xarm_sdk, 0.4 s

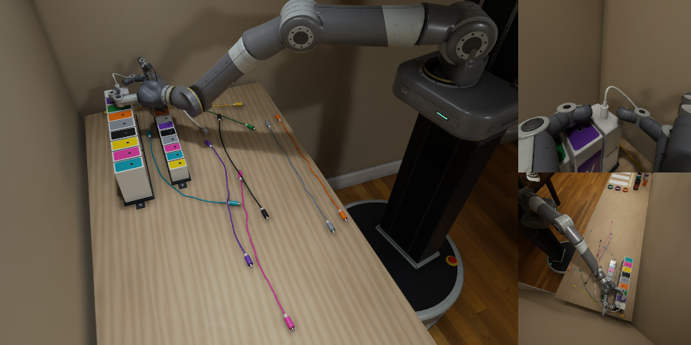R 784 -630 144, 63 -77 -4, -77 -63 1, 37, tips 0 -31 158, 30 125 157, 0 29 160, -30 124 158. Base. Camera 929 532 813, -35 -62 -70, -87 50 0
arm.set_servo_cartesian([783.9, -629.7, 143.9, 165.3, -87.5, -35.9])
arm.set_gripper_position(205)
arm.move_thumb(0.0, -31.0, 157.6)
arm.move_index(30.3, 124.6, 157.1)
arm.move_middle(0.0, 29.1, 159.9)
arm.move_ring(-30.3, 123.8, 157.9)
base.move(0.0, 0.0, 0.0)

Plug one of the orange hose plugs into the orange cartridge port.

arm.set_servo_cartesian([779.5, -578.0, 163.4, 203.8, -75.2, -74.8])
arm.set_gripper_position(203)
arm.move_thumb(0.0, -31.2, 157.9)
arm.move_index(30.3, 124.5, 157.3)
arm.move_middle(0.0, 28.9, 160.0)
arm.move_ring(-30.3, 125.2, 157.2)
base.move(0.1, 0.0, 0.0)
